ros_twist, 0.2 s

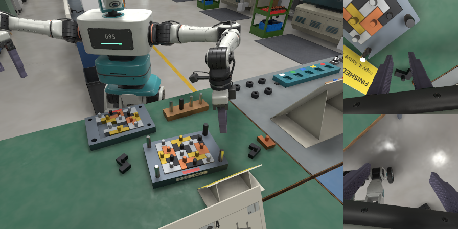R 360 -371 219, 0 0 -100, -26 -97 0, 128. L 480 511 114, 1 18 -98, -100 8 0, 34. Base. Camera 1080 416 638, -77 -12 -63, -14 99 -2

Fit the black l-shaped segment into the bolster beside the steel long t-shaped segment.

right_twist: {linear: {x: 0.000, y: 0.000, z: 0.000}, angular: {x: 0.00, y: 0.00, z: 0.00}}
right_gripper: {position: 0.128}
left_twist: {linear: {x: 0.036, y: 0.261, z: -0.016}, angular: {x: -0.05, y: 0.01, z: 1.21}}
left_gripper: {position: 0.034}
cmd_vel: {linear: {x: 0.000, y: 0.000}, angular: {z: 0.00}}
